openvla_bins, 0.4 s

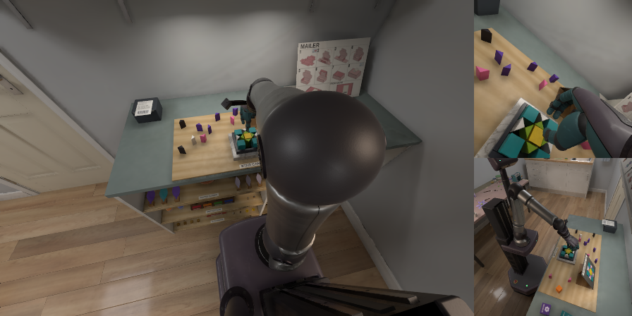R 40 -142 683, 2 60 80, -20 -78 60, 24, tips 15 27 124, 24 66 125, 6 66 125, -10 40 66, -21 39 59. Base. Head -12 54. Camera 1418, 0 -58 -81

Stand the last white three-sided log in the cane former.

128 123 122 128 128 128 64 128 128 128 128 128 128 128 128 128 128 128 128 128 128 128 128 128 128 128 128
